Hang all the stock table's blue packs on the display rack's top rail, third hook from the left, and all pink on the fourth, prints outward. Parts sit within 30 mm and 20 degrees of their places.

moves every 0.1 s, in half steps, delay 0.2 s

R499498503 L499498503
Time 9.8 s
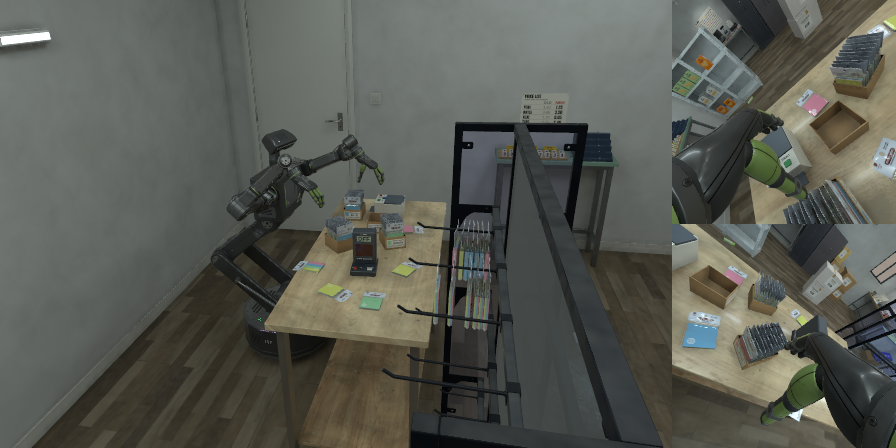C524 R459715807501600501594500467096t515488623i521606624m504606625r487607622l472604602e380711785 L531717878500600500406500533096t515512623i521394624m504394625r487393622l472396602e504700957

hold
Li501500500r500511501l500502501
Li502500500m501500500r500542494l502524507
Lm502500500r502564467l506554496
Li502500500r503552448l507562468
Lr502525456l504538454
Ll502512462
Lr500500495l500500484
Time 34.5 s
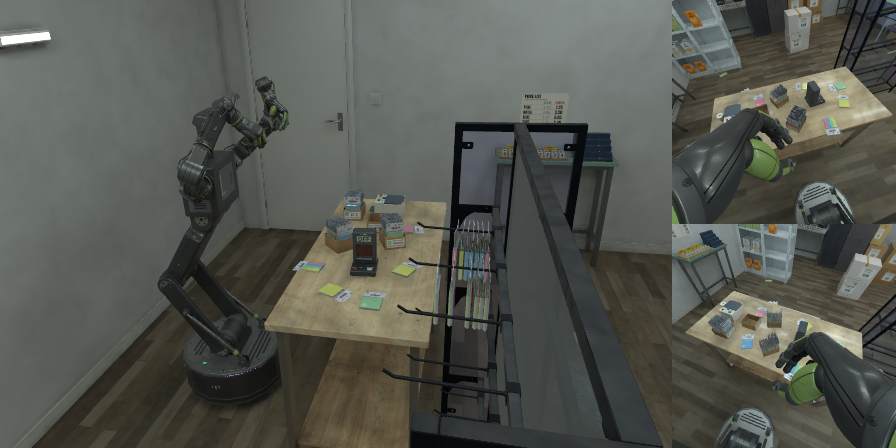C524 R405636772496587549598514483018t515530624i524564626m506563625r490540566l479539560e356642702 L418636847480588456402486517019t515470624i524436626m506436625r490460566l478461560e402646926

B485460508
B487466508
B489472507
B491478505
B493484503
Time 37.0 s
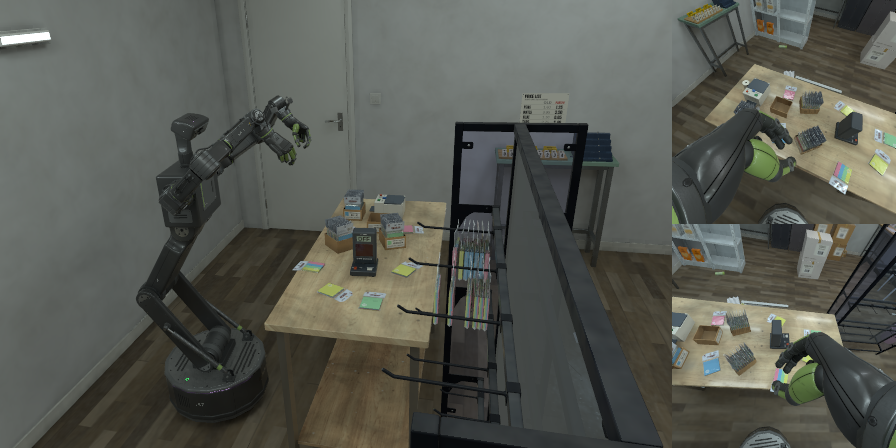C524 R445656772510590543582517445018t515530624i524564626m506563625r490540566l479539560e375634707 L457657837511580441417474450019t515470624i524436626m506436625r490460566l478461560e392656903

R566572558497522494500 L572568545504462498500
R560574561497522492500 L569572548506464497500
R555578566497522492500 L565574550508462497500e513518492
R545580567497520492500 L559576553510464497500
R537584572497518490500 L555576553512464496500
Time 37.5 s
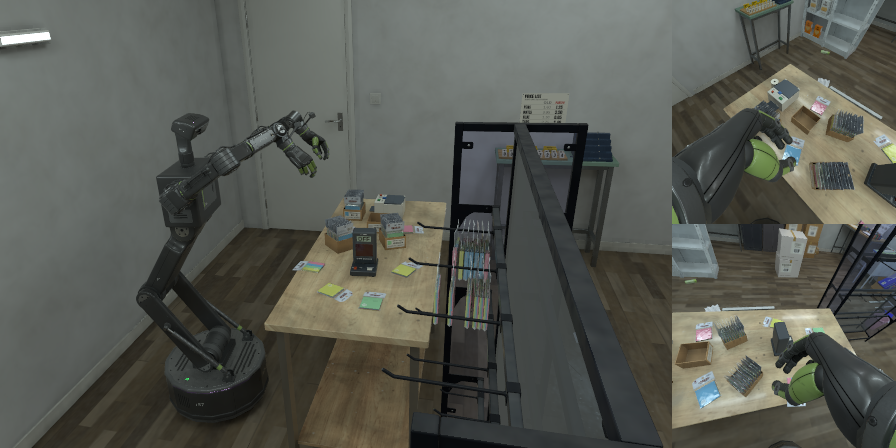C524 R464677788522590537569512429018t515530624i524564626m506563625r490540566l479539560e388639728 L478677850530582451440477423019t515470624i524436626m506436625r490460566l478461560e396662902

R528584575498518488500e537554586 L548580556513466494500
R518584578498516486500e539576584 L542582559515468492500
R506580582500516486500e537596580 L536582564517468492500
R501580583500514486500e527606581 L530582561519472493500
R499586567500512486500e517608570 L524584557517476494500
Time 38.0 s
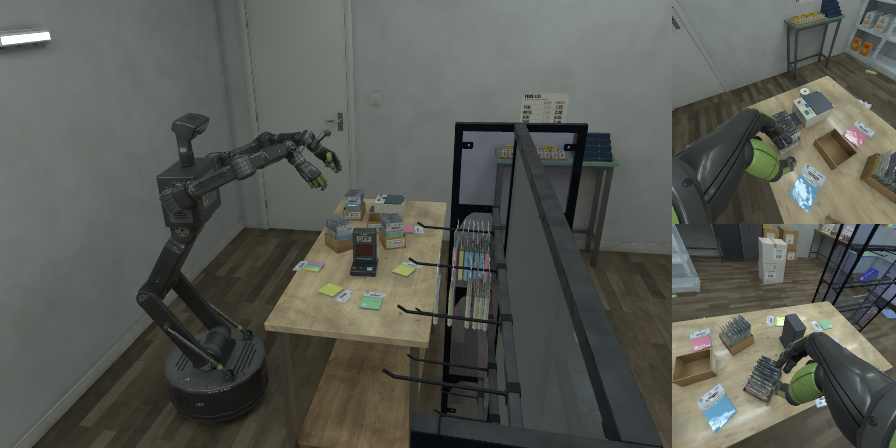C524 R472700809536588530558504418018t515530624i524564626m506563625r490540566l479539560e398657750 L492700868546585474466490407019t515470624i524436626m506436625r490460566l478461560e399669900

R498588545502508488500e511596553 L516584548513484494500
R502582516e507582525 L509578537508492497500
R507570489499502496500e504566503 L503568526
R507554479e503546494 L500550518
R504538483e499532496 L500536512
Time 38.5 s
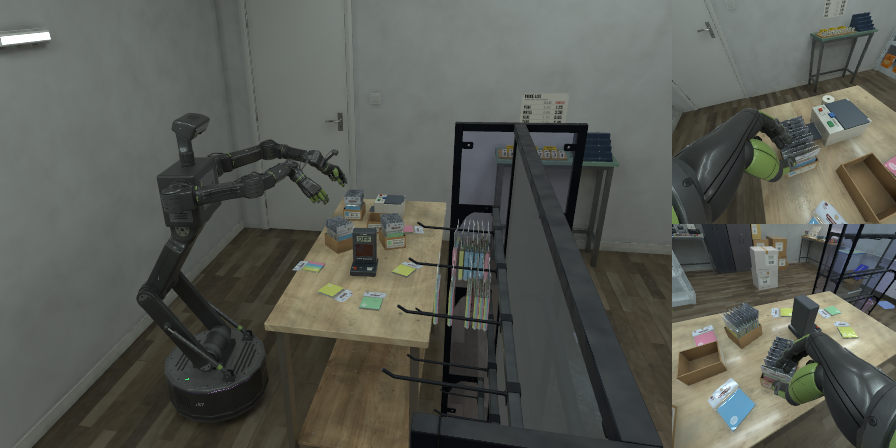C524 R473722819545585527552500415018t515530624i524564626m506563625r490540566l479539560e401680760 L498722881551585488478500402019t515470624i524436626m506436625r490460566l478461560e401678900

R501518492 L497518506
hold
hold
L498496498
hold
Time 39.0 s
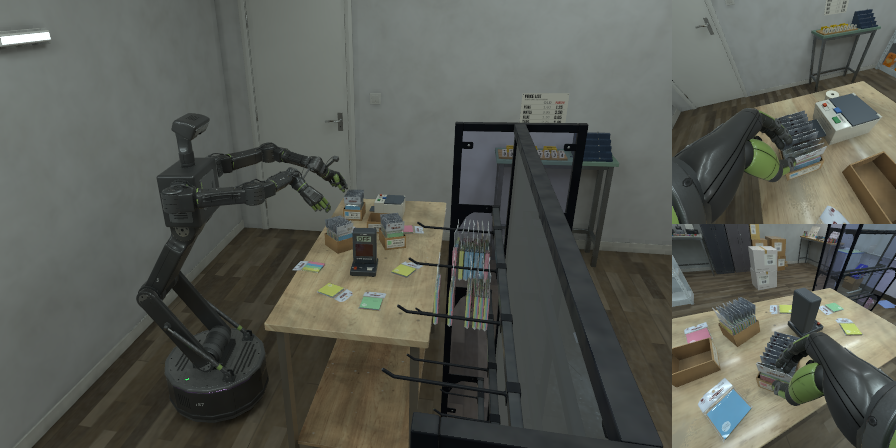C524 R474727817546585527552499415018t515530624i524564626m506563625r490540566l479539560e401684759 L498727883552585488478500402019t515470624i524436626m506436625r490460566l478461560e400680901

hold
R498496496 L498496496
R497496494 L498496496
L498496496
hold
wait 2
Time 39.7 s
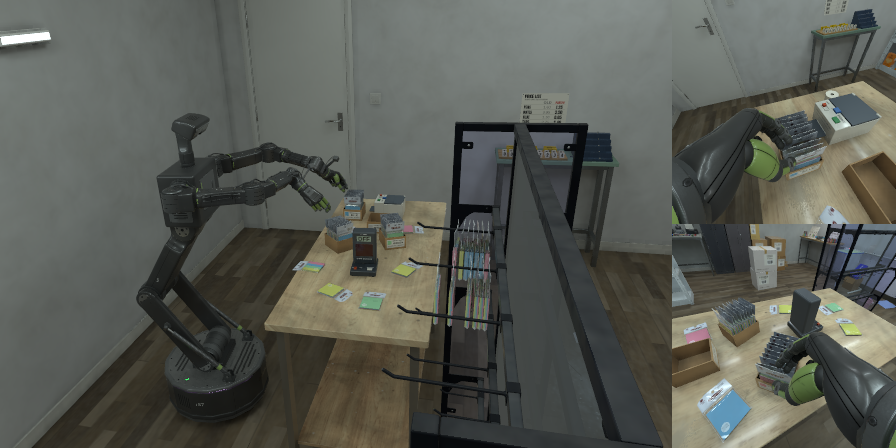C524 R475727817546585527552500415018t515530624i524564626m506563625r490540566l479539560e401684758 L498727882551585488478500402019t515470624i524436626m506436625r490460566l478461560e401680901

L506498483500498498500
L512500470500496498500
L509500475
L501498490
hold
hold
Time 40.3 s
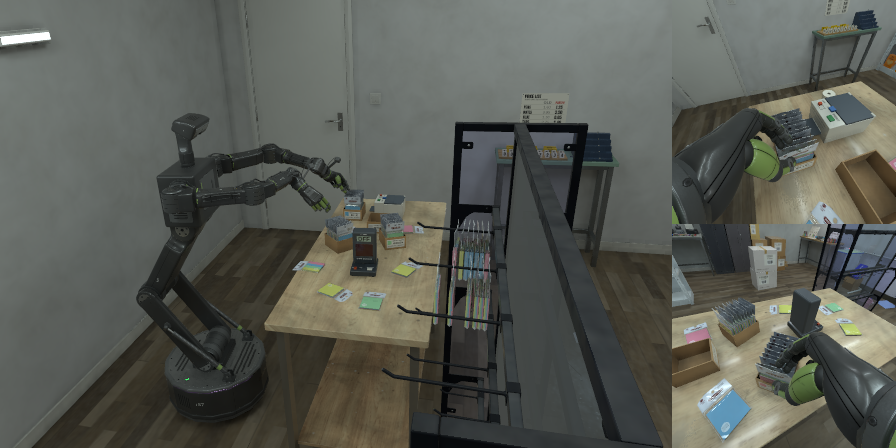C524 R475727817545585527552500415018t515530624i524564626m506563625r490540566l479539560e401684758 L500728878552585489480500402019t515470624i524436626m506436625r490460566l478461560e403681897

hold
hold
R497512492502504500500 L497510494500496500500
R496528486502508502500 L499522492
R498532484 L500528498502496502500
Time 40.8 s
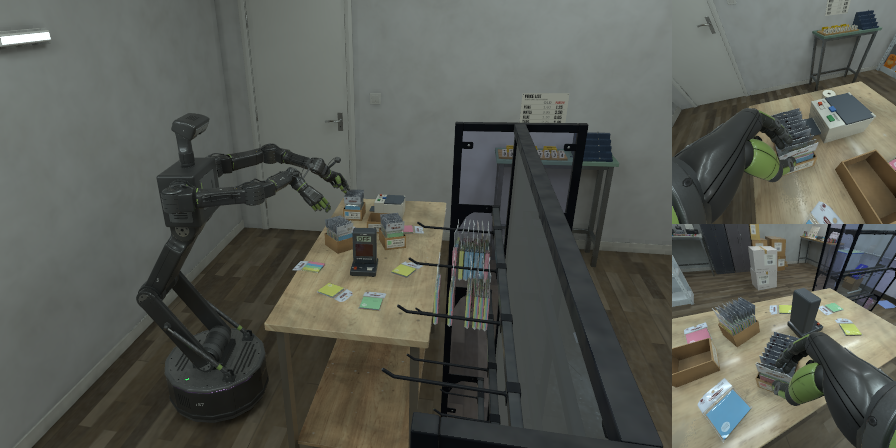C524 R474727817546585527552500415018t515530624i524564626m506563625r490540566l479539560e401685758 L500728879552584489480500402019t515470624i524436626m506436625r490460566l478461560e404681896

R500526488500502500500 L499524506
R501526490e499532504 L497524508500500500500
R501526490e496536499 L497524508
R502526488e498524502 L499524508
R504524487 L499524508
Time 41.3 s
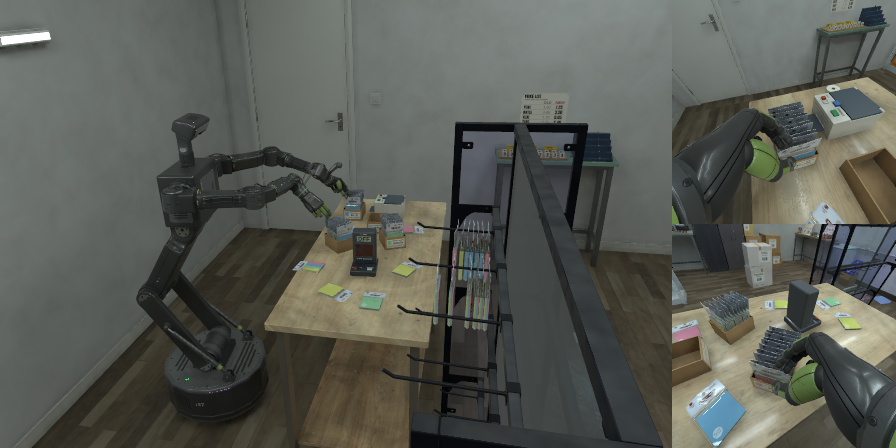C524 R475736814546585526549501413018t515530624i524564626m506563625r490540566l479539560e401692757 L501736879552585491482500402019t515470624i524436626m506436625r490460566l478461560e404685896

R501520490 L499520506
R499514492 L499514504
R498506496
L496498499
hold
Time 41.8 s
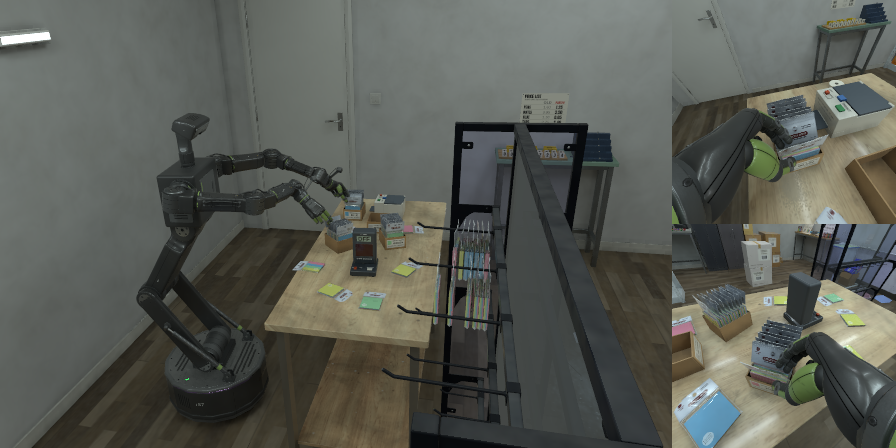C524 R476742812546585526549500413018t515530624i524564626m506563625r490540566l479539560e401694756 L501742882552585491482500402019t515470624i524436626m506436625r490460566l478461560e404687895

hold
hold
hold
hold
R498498496t500505500i500494500m500495500 L498496498t500495500i500506500m500505500
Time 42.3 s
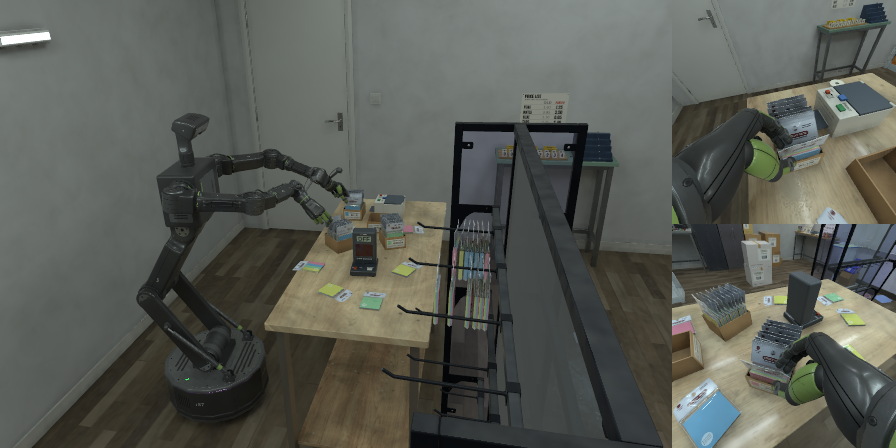C524 R476742812546585526549501413018t515530624i524564626m506563625r490540566l479539560e401694756 L501742882552585491482500402019t515470624i524436626m506436625r490460566l478461560e404687896

L498496500
R499498496t500505500i500494500m500495500 Lt500495500i500506500m500505500
R499496496t500505500i500494500m500495500 L498496500t500496500i500506500m500505500
R497496494t500505500i500494500m500495500 L498498502t500496500i500506500m500505500
Rt500505500i500493500m500494500 Lt500496500i500507500m500505500
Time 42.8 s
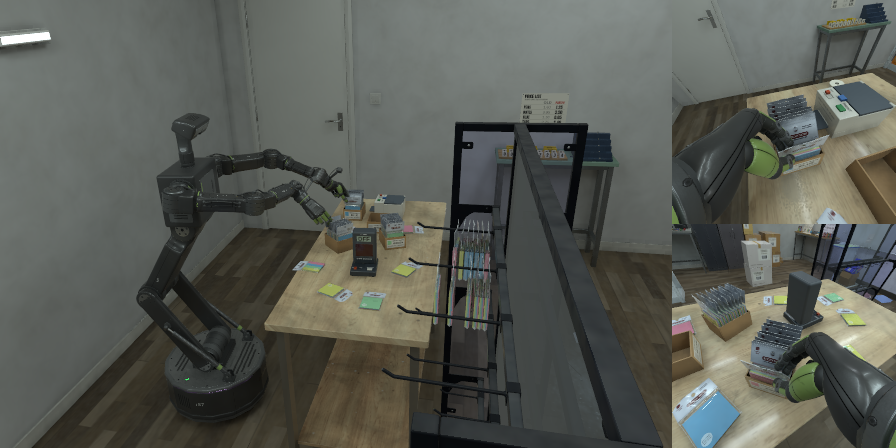C524 R477742812546585526549501413008t515535625i524558626m506558626r490540566l479539560e401694756 L501742882552585491482500402008t515465624i524442626m506441625r490460566l478461560e404687896

R498498496t500505500m500495500 Lt500496500m500505500
Rt500502499i499498499m500499499 Lt500495500
R498498498t500506497i499497498m500498498r500500499l500500499 Lt500497499i499503499m500501499
Rt501511496i499496498m500496497r500500497l500500497 Lt500493497i499505498m500503497r500499498l501499498
Rt501512496i499495498m500495497 Lt501489495i498507497m500505496r500500497
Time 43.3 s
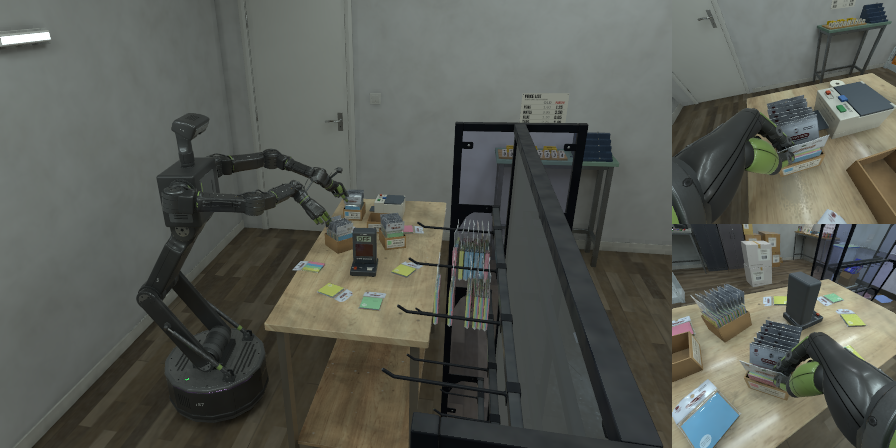C524 R477742811546585526549501413000t515539625i524552626m506553626r490540566l479539560e401694756 L501742882552585491482500402000t515462625i524449626m506447626r490460566l478461560e404687896

Rr500500497 Lr500500497l501500497
Ri498494498r500500497l501501498 Lt501489496m500504498r500500497l501500497
R498490498l501501498 L496488499r500500497
R496476499r500500497l501501498 L496474499r500500497l501500498e504484498
R496456499m499495498r500500497l500500498 L498456496r500500497l500500498
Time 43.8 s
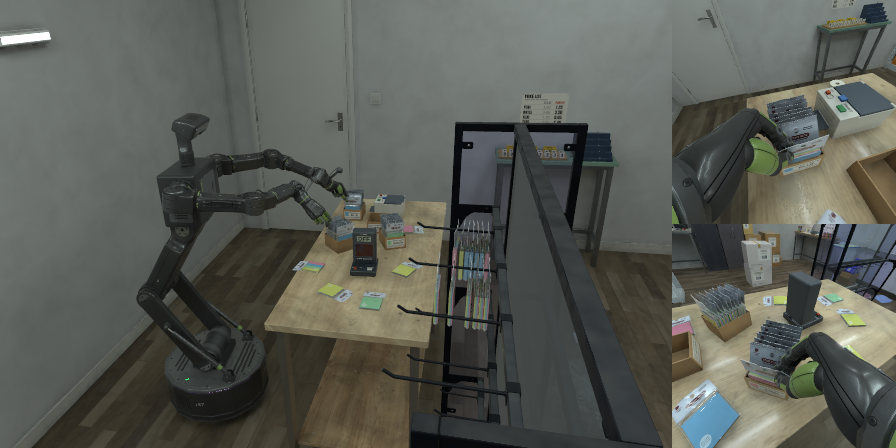C524 R477742811546585526549501413000t515540624i524552626m507553625r490540562l479540556e401694756 L501742882552585491482500402000t515461624i524450625m506448624r490460563l479461556e404687896

R496436499 L497438494
R496418499r500501497l500500498 L495420495r500499497l500500498
R496398499e503446506 L498400496e500484500
R495384493e502436500 L495388491498502500500t502489496r500499498l500499498e498452498
R493382481501498504500r500501499l500501498e498424488 L491386481496504501500
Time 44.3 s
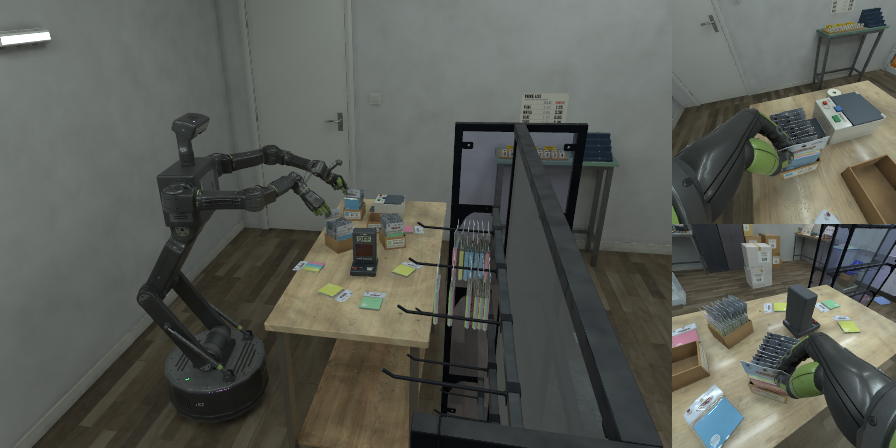C524 R476726812546585526549501413000t515540624i524552626m506553625r490540558l479541553e402685755 L501727882552585491482500402000t515461624i524450625m506448624r490460559l479460553e403681897

R490386457503494510500e497418464 L484384466492512503500
R485394429504488514500e493418430 L474396443485522506500r500499499l500499499
R477404414506484517500r499501499e489434413 L465406430481528507500
R467404416506482517500e483448413 L456408425483532506500
R456404423506480515500 L449410430484534504500r499499499
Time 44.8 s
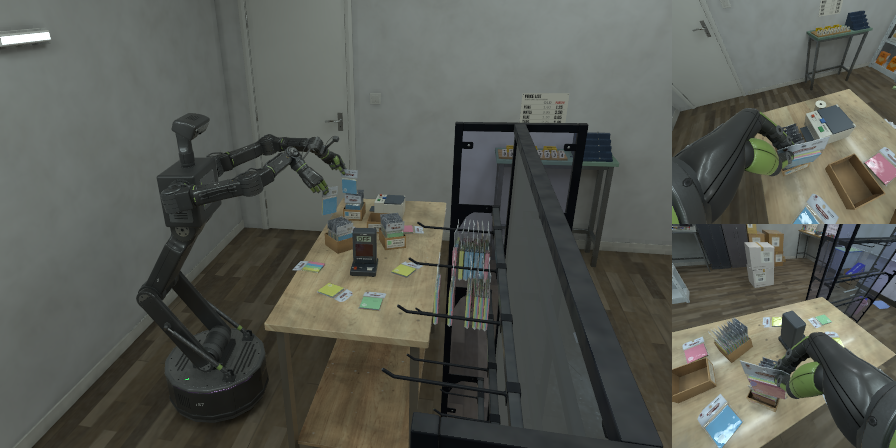C524 R474697801537588530554506416000t515540624i524552626m506553625r490541557l478541551e401664740 L497698872548585477471491405000t515460624i524450625m507448625r490459557l478459552e401667898

R446404428505478511500 L443414435484536504500
R437404432507476509500 L436416438486538504500
R429410437507474507500 L432418438490538503500
R424414439505474505500 L426418439492538501500
R418418442504474503500e459476435 L422420441494538501500
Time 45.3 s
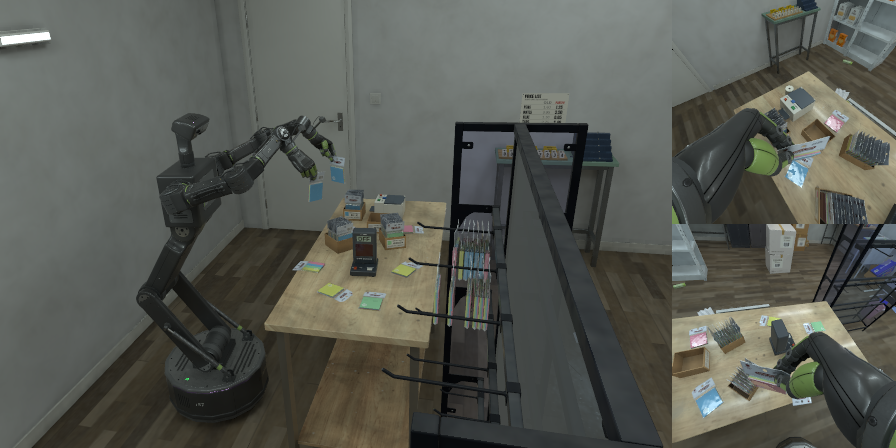C524 R460672782520589542568518429000t515540624i524552626m506553625r490542556l478542551e393655718 L481675853533582453442478421000t515460624i524450625m506448625r490458556l478459551e396660901

R411424447504472501500e451470434 L416426446496540501500
R405430450504470501500e445470434 L409430451496540501500
R399434450504470499500e437470433 L404432456498540498500
R395440453502470498500e434476438 L398438461502542498500
R391446455501470496500e441488445 L394444463504542498500
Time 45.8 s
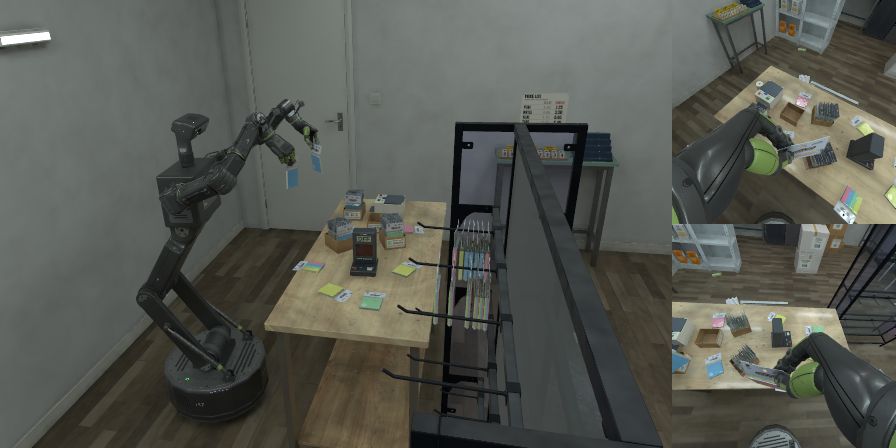C524 R436651768506587549584522450000t515541624i524552626m506553625r490542556l478542551e379647699 L458655838513580441418475448000t515460624i524450625m506448625r490458556l478459551e392655903

R388452458501470496500e441496447 L391448468503542496500
R390462462499470494500e435496450 L390452472505542495500
R395472467499472494500e440502455 L386458476507544495500
R410480473499476494500 L387466482509542495500
R433486480498482496500 L394476489509538495500e482482504
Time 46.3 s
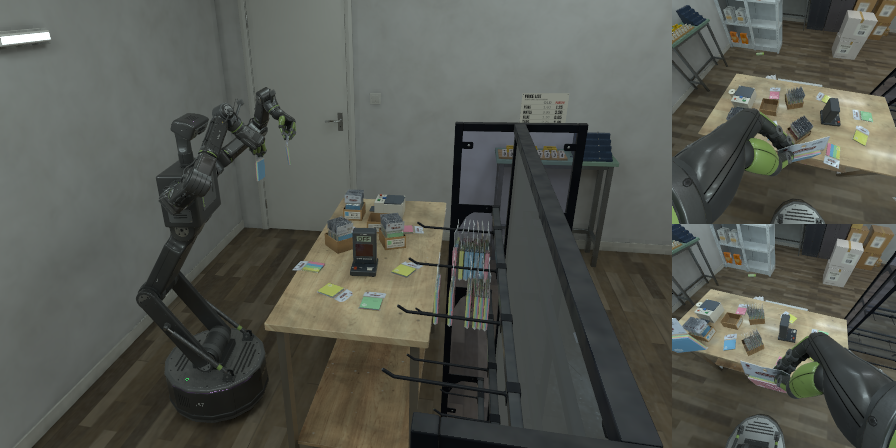C524 R406639756498587550596517476000t515541624i524552626m506553625r490542556l478542551e361645685 L429641830494582444403481483000t515460624i524450625m506448625r490458556l478459551e388650905

R458490487498488498500 L410484493510532497500
R479494497 L433488497508526497500
R496498501 L457492497504516498500
L480494501502508500500
hold
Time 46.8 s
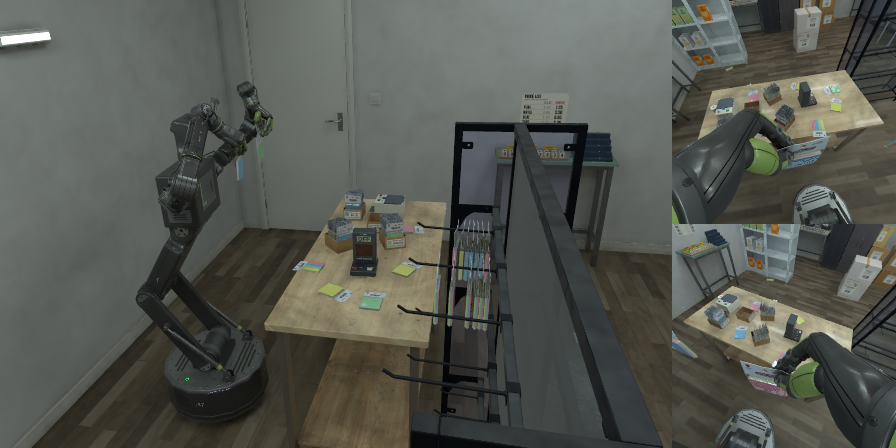C524 R393636752494588548598513487000t515540624i524552626m506553625r490542556l478542551e357647682 L404637827483587454401486510000t515460624i524450625m507448625r490458556l478459551e384646905

L498498500
hold
hold
hold
R496498502 L496500502
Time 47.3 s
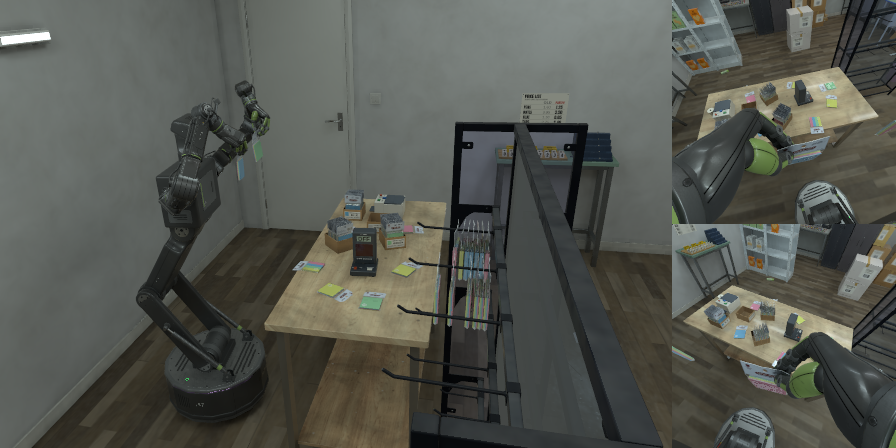C524 R394637752494587548598514487000t515541624i524552626m506553625r490542556l478542551e357647682 L403636827482588455402486513000t515460624i524450625m507448625r490458556l478459551e384646905

hold
R496498502
hold
hold
hold
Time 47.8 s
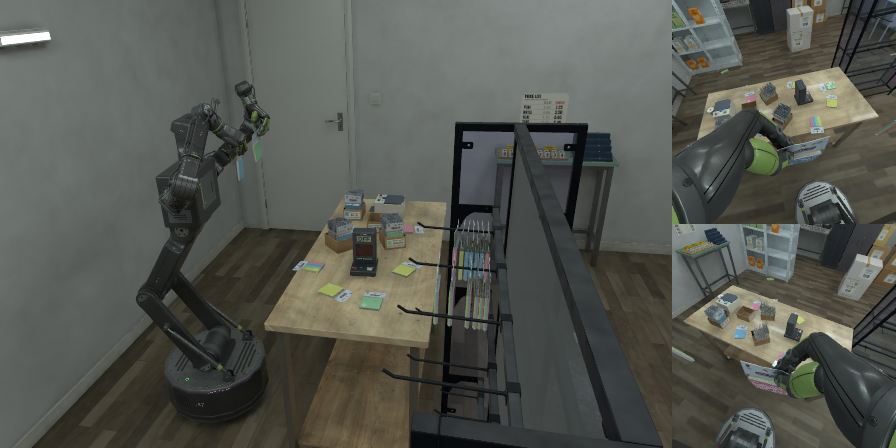C524 R393637753494587548598514487000t515540624i524552626m506553625r490542556l478542551e357646682 L403637828482588455402486512000t515460624i524450625m507448625r490458556l478459551e384646905

hold
hold
hold
Lt503489496m499504499r500499500
hold
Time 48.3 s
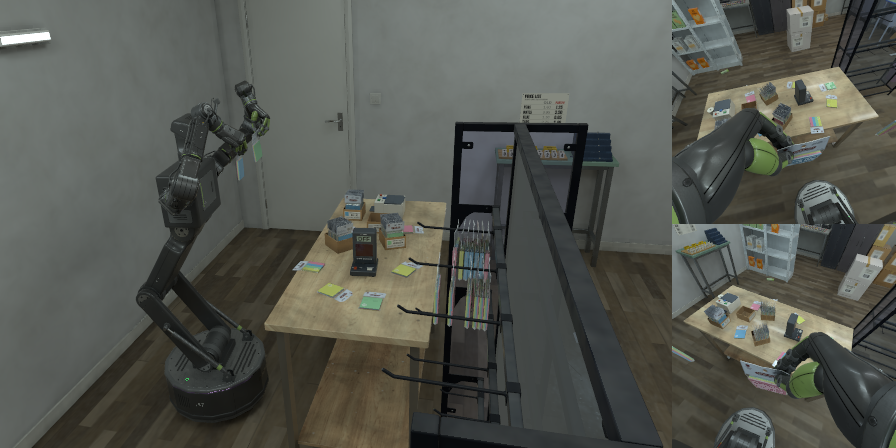C524 R393637753494587548598514487000t515541624i524552626m506553625r490542556l478542551e357646682 L403637828482588455402486512000t515460624i524450625m506448625r490458556l478459551e384646905

hold
hold
hold
hold
hold
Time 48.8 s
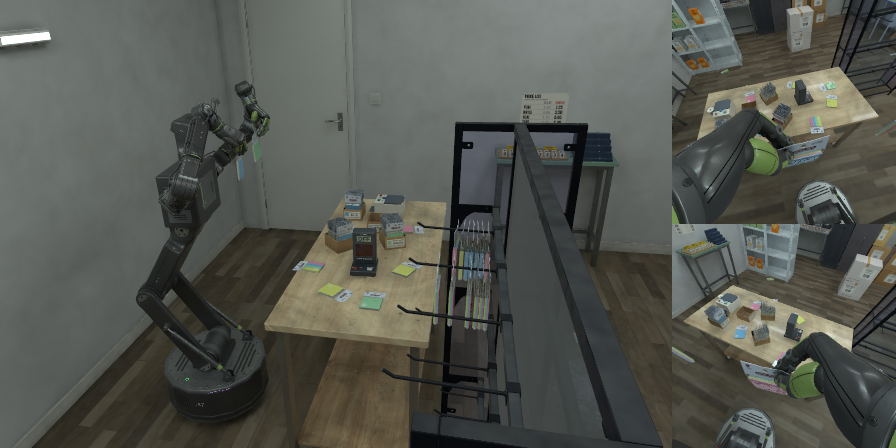C524 R393637753494587548598514487000t515541624i524552626m506553625r490542556l478542551e357646682 L403637828482588455402486512000t516460624i524450625m506448625r490457556l478459551e384646905

hold
hold
B500499500
B501495500
B503489500
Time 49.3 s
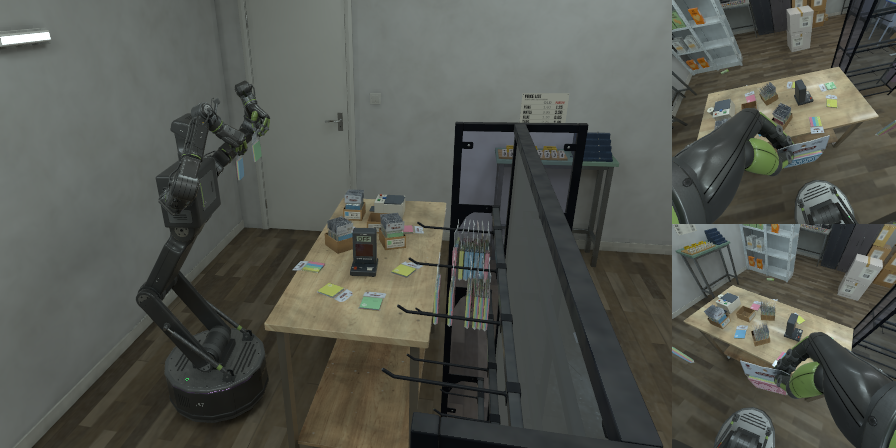C524 R393637753494587548598514487000t515541624i524552626m506553625r490542556l478542551e357646682 L403637828482588455402486512000t516460624i524450625m506448625r490457556l478459551e384646905

B504483500
B505478500
B506473499
B507467499
B508462500
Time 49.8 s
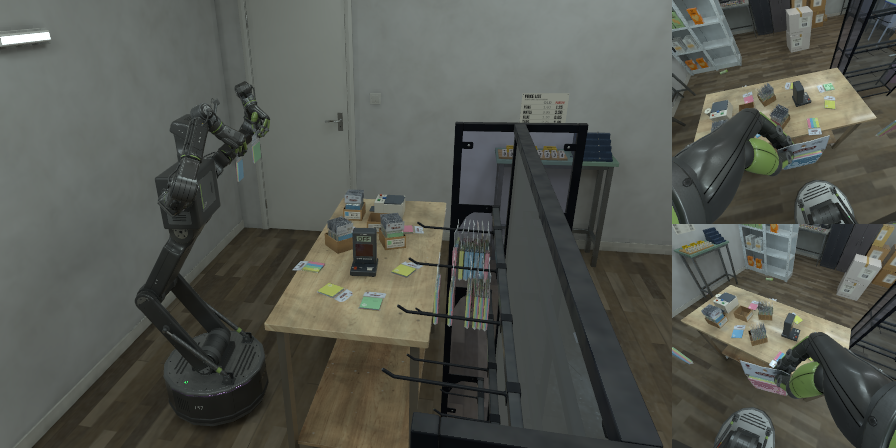C524 R394636747494588548598514487000t515541624i524552626m506553625r490542556l478542551e358647675 L404637821482587455402486512000t516460624i524450625m506448625r490457556l478459551e385646898

B509458500
B510454499
B510450499
B511446499
B512443499
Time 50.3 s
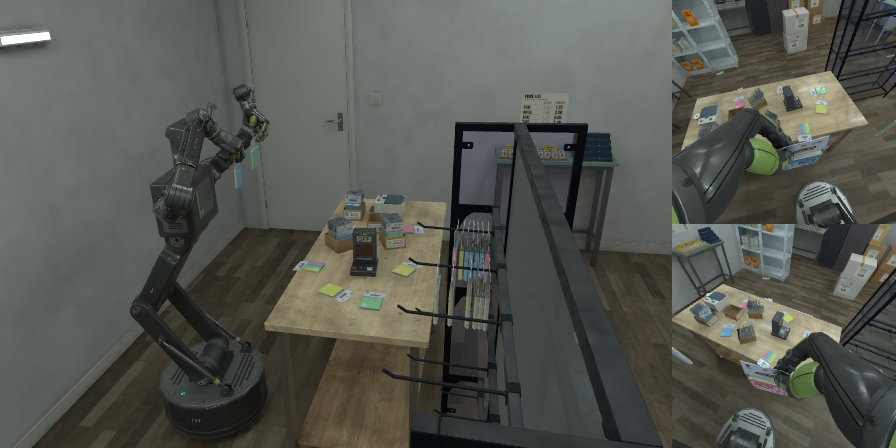C524 R396636722494588548598514487000t515541624i524552626m506553625r490542556l478542551e359647647 L406637797482587455402486513000t516460624i524450625m506448625r490457556l478459551e388646871

B513440499
B513438500
B514436500
B514435499
B514435499
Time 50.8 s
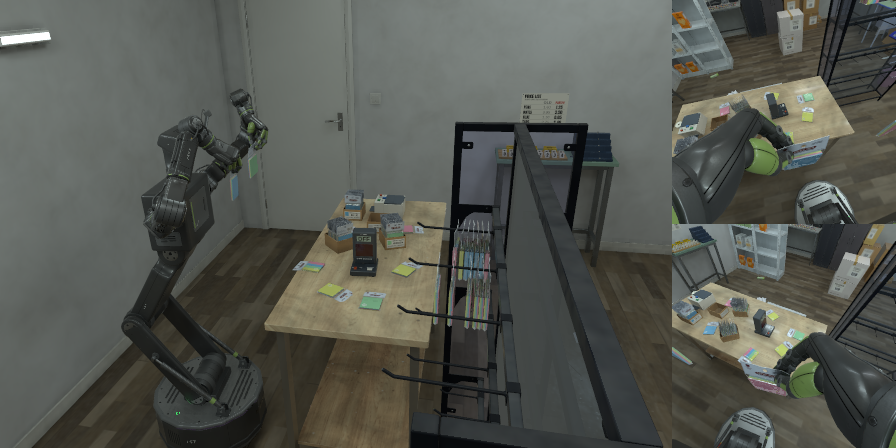C524 R398637689494588548598514486000t515541624i524552626m506553625r490542556l478542551e362646614 L408637764482588455402486513000t516460624i524450625m506448625r490457556l478459551e390646837

B514434499
B514433499
B514435499
B514436499
B513438499
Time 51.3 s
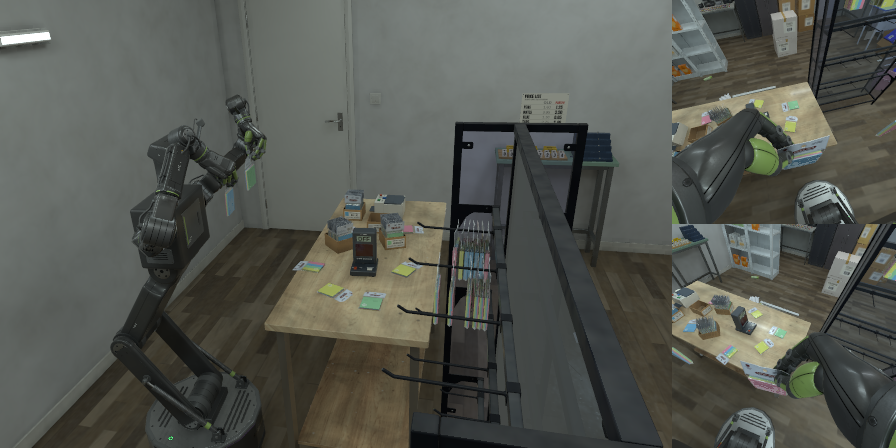C524 R401637652495587548598514486000t515541624i524552626m506553625r490542556l478542551e364646577 L411637726482588455402486513000t516460624i524450625m506448625r490457556l478459551e393646801

B512441499
B512442499
Lt501489496i498505498 B512446499
B511449500
B510454500
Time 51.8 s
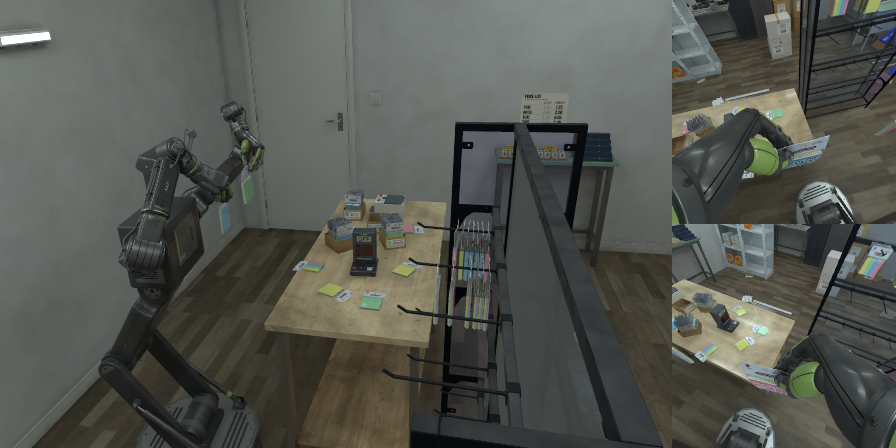C524 R403637618495587548598514486000t515540624i524552626m506553625r490542556l478542551e366646544 L413636693481588456402486514000t516460624i524450625m506448625r490457556l478459551e396646768

B509457499
B508462499
B507467500
B506472500
B505477500
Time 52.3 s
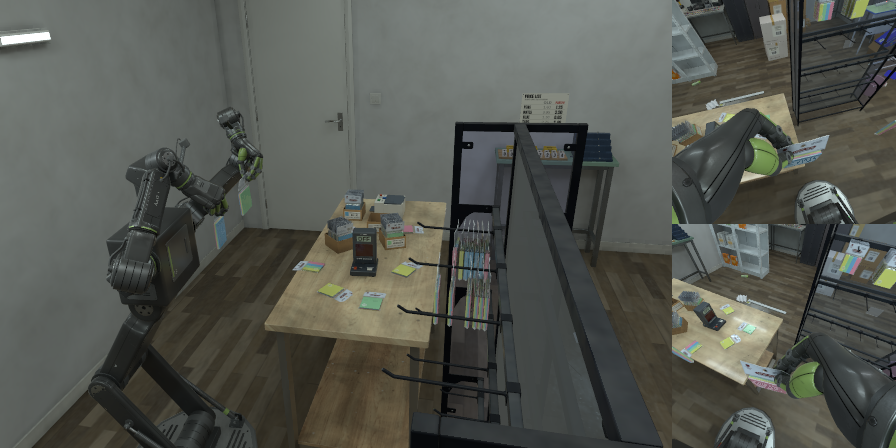C524 R404637593495587548598514486000t515541624i524552626m506553625r490542556l478542551e367646522 L415636668481588456402486514000t515460624i524449626m506448625r490457556l478459551e398646745

B504483500
B502489500
B501495500
B501497500
B503495499
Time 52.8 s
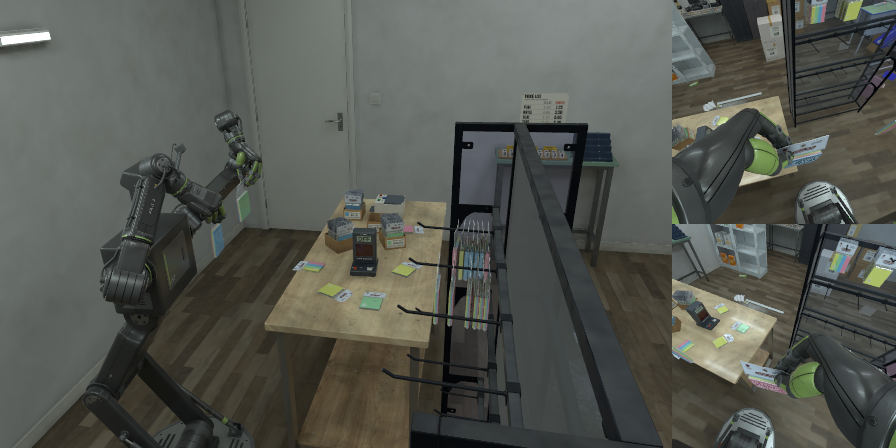C524 R405637584495587548598514486000t515541624i524552626m506553625r490542556l478542551e368646514 L416636658481588456402486514000t515460624i524449626m506448625r490457556l478459551e398646737

B507490499
B511485499
B514480499
B517475498
B520470498
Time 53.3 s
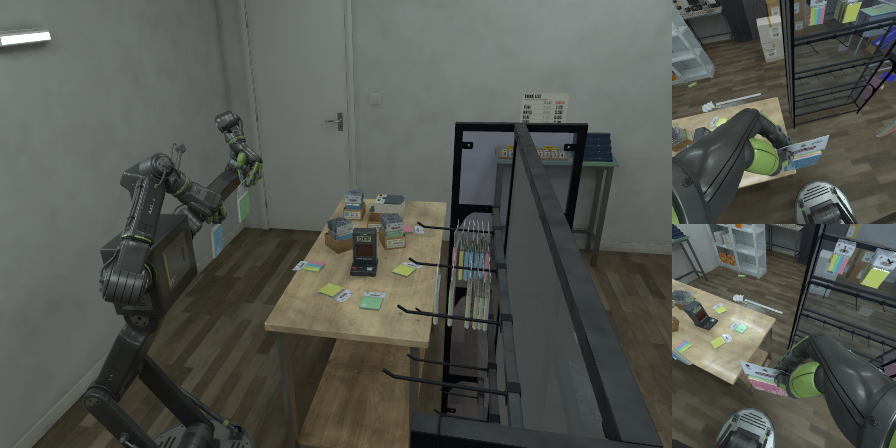C524 R407636579495588548598513485000t515540624i524552626m506553625r490542556l478542551e371647506 L418636654481587455402486514000t515460624i524449626m506448625r490457556l478459551e402646729

B523466498
B526462497
B528458497
B530455497
B533451497
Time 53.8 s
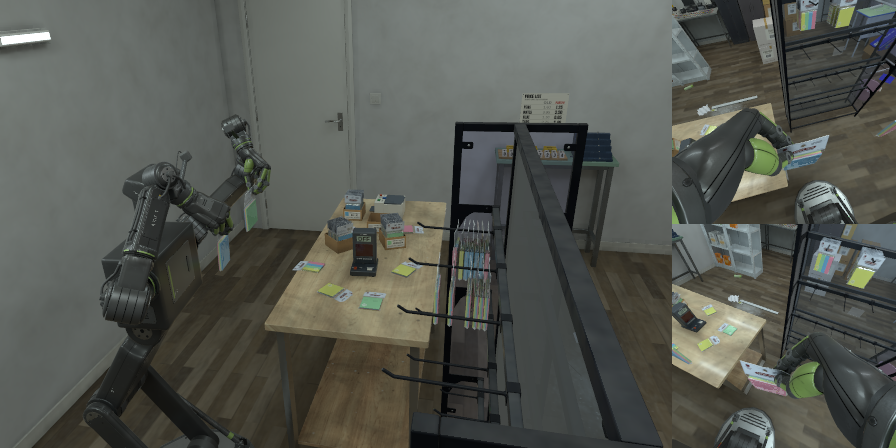C524 R416636559496588548598514484000t515541624i524552626m506553625r490542556l478542551e380646485 L428637633481587456402486515000t515460624i524449626m506448625r490457556l478459551e413646708

B535448496
B537445496
B538444496
B539442496
Lt502490497i499506498m500505497 B540440496
